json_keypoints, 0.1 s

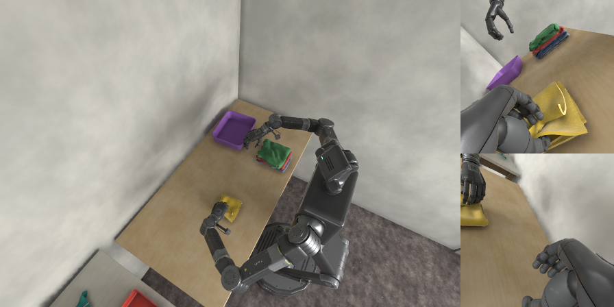R 457 -269 211, 12 12 -99, 70 70 17, 45, tips 15 17 124, 21 76 125, 4 76 125, -13 77 122, -27 79 109. L 430 125 38, 3 -34 -94, -7 94 -34, 24, tips 15 -27 125, 21 -66 125, 4 -67 125, -13 -67 121, -27 -69 109. Base. Camera 122 613 1383, 29 -53 -80, -87 -49 0
{"right": {"points": [443.3, -283.2, 329.4, 434.7, -291.5, 205.7, 479.9, -246.5, 216.5], "thumb": [14.9, 16.8, 124.0], "index": [21.2, 76.4, 125.3], "middle": [3.9, 76.5, 124.8], "ring": [-12.9, 76.6, 122.0], "little": [-27.4, 78.6, 109.1]}, "left": {"points": [426.0, 166.3, 150.9, 428.0, 146.0, 30.6, 431.1, 104.5, 45.8], "thumb": [15.2, -27.3, 124.7], "index": [20.8, -66.3, 125.4], "middle": [4.0, -66.8, 125.3], "ring": [-12.6, -66.6, 121.1], "little": [-27.4, -68.9, 108.8]}, "base": [0.0, 0.0, 0.000]}

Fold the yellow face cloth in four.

{"right": {"points": [443.3, -283.4, 329.0, 434.7, -291.6, 205.3, 480.0, -246.6, 216.1], "thumb": [14.6, 16.5, 124.0], "index": [21.1, 76.5, 125.3], "middle": [3.9, 76.5, 124.7], "ring": [-12.8, 76.6, 122.0], "little": [-27.3, 78.8, 109.0]}, "left": {"points": [426.5, 169.8, 154.5, 427.7, 163.8, 32.7, 430.9, 120.8, 42.9], "thumb": [15.2, -26.8, 124.8], "index": [21.1, -66.1, 125.0], "middle": [3.8, -67.0, 125.5], "little": [-27.3, -68.9, 108.7]}, "base": [0.1, 0.0, 0.000]}
